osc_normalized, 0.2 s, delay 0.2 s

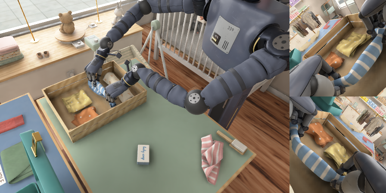R 638 -281 848, 15 12 -98, 83 52 19, 0, tips 16 38 126, 20 54 127, 7 45 63, -10 43 56, -22 42 51. L 598 -129 847, 18 -4 -98, -98 4 -19, 0, tips 15 -35 125, 19 -52 126, 6 -45 63, -10 -43 56, -22 -42 51. Base. Camera 746 558 1604, -30 -62 -72, -91 41 3

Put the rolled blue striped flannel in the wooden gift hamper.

[-0.030, -0.008, -0.024, -0.028, 0.115, 0.007, 1.00, 0.000, 0.000, 0.000, 0.000, 0.000, 0.000, 0.000, 0.000, 0.000, 0.000, 0.000, 0.000, 0.000, 0.000, 0.000, -0.033, -0.009, -0.023, -0.029, 0.112, 0.000, 1.00, 0.000, 0.000, 0.000, 0.000, 0.000, 0.000, 0.000, 0.000, 0.000, 0.000, 0.000, 0.000, 0.000, 0.000, 0.000, 0.000, 0.000, 0.000]
